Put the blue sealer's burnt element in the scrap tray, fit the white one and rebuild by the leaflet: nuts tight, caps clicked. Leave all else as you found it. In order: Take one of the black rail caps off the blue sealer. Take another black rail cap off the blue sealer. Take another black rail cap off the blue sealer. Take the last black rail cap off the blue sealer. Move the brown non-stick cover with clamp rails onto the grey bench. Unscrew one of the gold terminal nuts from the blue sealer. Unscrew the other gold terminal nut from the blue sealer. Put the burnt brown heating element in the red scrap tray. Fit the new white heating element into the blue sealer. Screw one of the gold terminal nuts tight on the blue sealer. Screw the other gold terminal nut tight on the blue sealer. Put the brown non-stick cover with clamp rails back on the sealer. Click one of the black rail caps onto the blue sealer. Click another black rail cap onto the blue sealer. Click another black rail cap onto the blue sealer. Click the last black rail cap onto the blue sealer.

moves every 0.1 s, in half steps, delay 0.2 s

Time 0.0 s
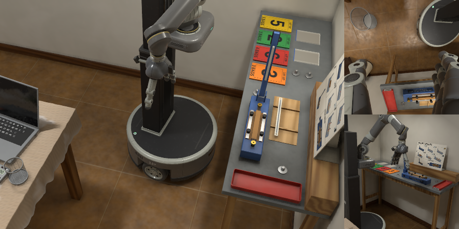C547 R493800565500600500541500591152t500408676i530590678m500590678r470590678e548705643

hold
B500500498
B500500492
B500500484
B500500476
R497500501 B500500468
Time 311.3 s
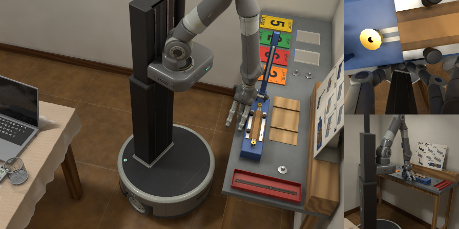C547 R595866596500600500454499411019t500477675i530621660m500520678r470624657e568703614

Rt500501500m500497499
Rt500505498i500501499m500491496r500496504
Rt500509496i500497503m500484493r500493506
R500498500t500510495i500493505m500484493r500493506
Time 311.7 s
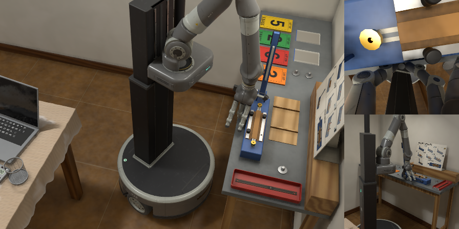C547 R595866596500600500455499411015t500480676i530621660m500518678r470624657e568703614

R500482500t500511496i500492506m500484494r500492506
R500460500i500492506r500492506
R498436499i500492505r500492506
R502418494500496500500r500492505
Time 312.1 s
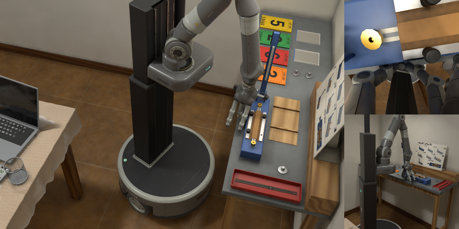C547 R595864596499600500455499411012t500481675i530614666m500517677r470617664e566702615

R511414469500488500500r500493504
R520424439500480500500i500494503r500495503
R530452414501474503500i500493504r500494503
R536480401501470503500
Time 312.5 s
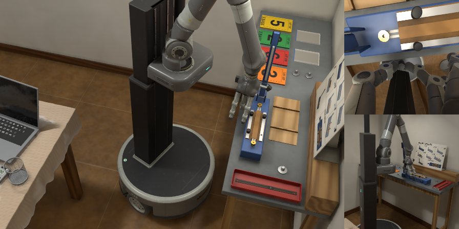C547 R596848594501600499458500409012t500481675i530606671m500517677r470606671e550694619

R539496396499468502500i500495502r500495502
R537500395500470500500r500495502
R534502400500474500500i500497501r500495502
R531508408498480499500
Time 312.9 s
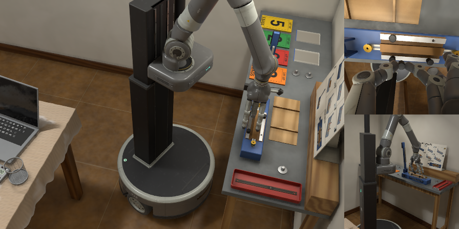C547 R603841573500600500479500402012t500481675i530599675m500517677r470600674e553696612

R523518436498488499500
R513526465
R506518487
hold
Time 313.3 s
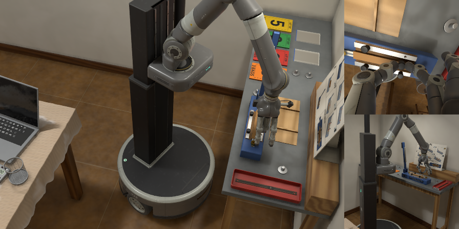C547 R609843554499600500495500400012t500481675i530596676m500517677r470596676e562702602

hold
hold
R498508499t500512495m500480491
R498516499t500519492i500501500m500470485r500501500
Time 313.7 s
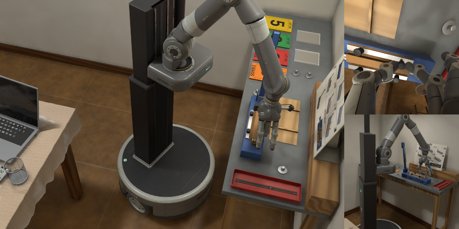C547 R610846553500600500495500400012t500481675i530596676m500517677r470595676e564703601

R498520499t500520491i500499500m500468484
R500518500t500521491r500499500
hold
hold
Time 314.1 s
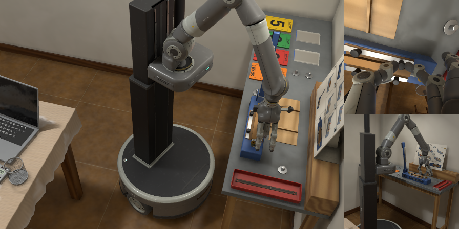C547 R610849552500600500495500400011t500481675i530596676m500516677r470596676e565705599

hold
R500504500
R500508500
R500508500
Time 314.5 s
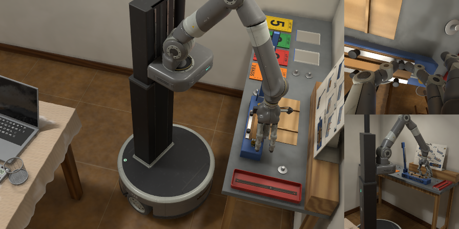C547 R610850553500600500495500400011t500482675i530595676m500516677r470594676e566705599

R500510500
R500510500
hold
R500504500
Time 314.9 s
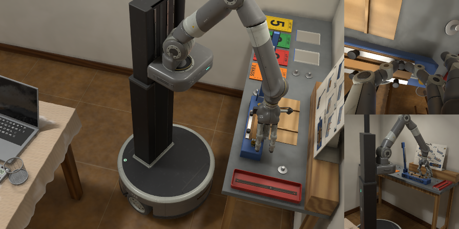C547 R610850552500600500495500400011t500482675i530595676m500516677r470594676e566705599

R500500500
R499496502
R499494502
hold
hold
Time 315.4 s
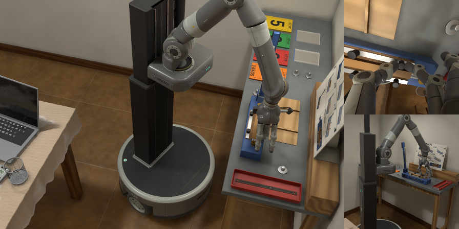C547 R610850553500600500495500400011t500482675i530595676m500516677r470594676e566705599

R500496500500498500500t500511496m500483493
Rt500500499m500499500
Rt500499500m500501500
Rt500498500m500502500
R500498500500502500500t500497500m500503499
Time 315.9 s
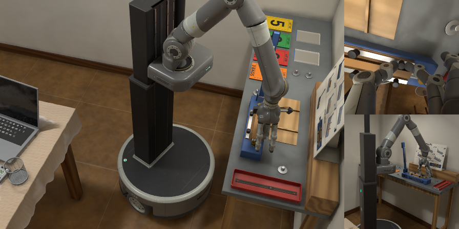C547 R610850553500600499496499400013t500481676i530595676m500517678r470594676e566705599

Rt500495500i500509496m500505500r500509496
Rt500495500i500516491r500516492
Ri500517490r500517491
R498498499t500496500i500516490m500504500r500516489
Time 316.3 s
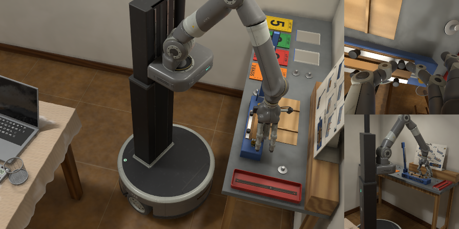C547 R610849553500600499495499400020t500478676i530597675m500521678r470596675e566705599

R498486499t500488500i500512492m500512500r500514489
R500472500t500480500i500510492m500519500r500511491
R499456502t500476500i500507494m500523500
R499442502m500517500
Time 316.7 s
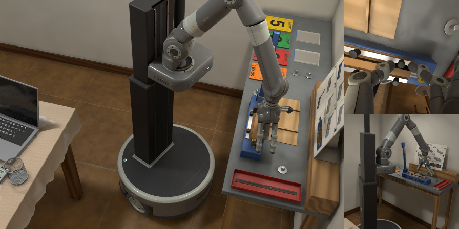C547 R610848552500600499495499400032t500471676i530618663m500527678r470617663e565704600

R495424504r500502499
R491408506
R483402515
R470410524
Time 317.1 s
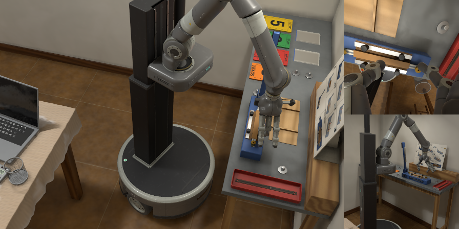C547 R609835553500600499495499400076t500449676i530624657m500549678r470624657e557699604

R451440535
R438474543
R445496541
R461504530
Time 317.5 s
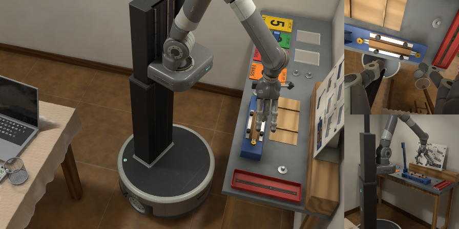C547 R603817558501600499495499400079t500448676i530624657m500550678r470625657e541692611

R480506516
hold
hold
hold
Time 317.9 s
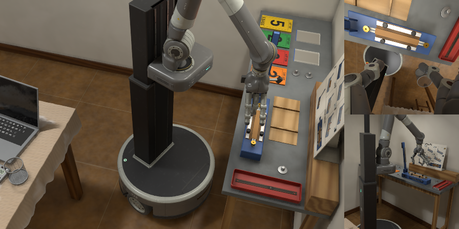C547 R594817565500600499495499400079t500448676i530624657m500550678r470625657e531689615

hold
hold
hold
hold
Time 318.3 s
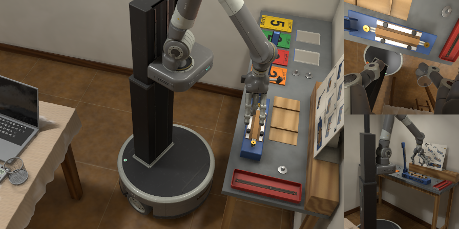C547 R594817565500600499495499400079t500448676i530624657m500550678r470625657e532689615

hold
hold
hold
hold
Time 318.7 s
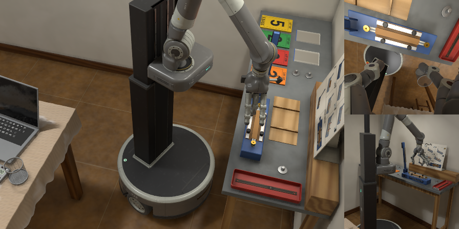C547 R594817565500600499495499400079t500448676i530624657m500550678r470625657e532689615

hold
hold
hold
hold
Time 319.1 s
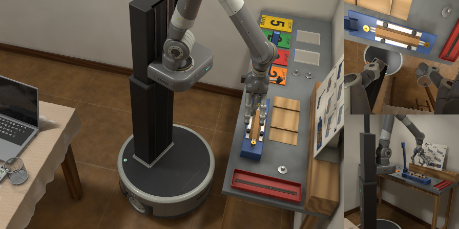C547 R594817565500600499495499400079t500448676i530624657m500550678r470625657e532689615

done
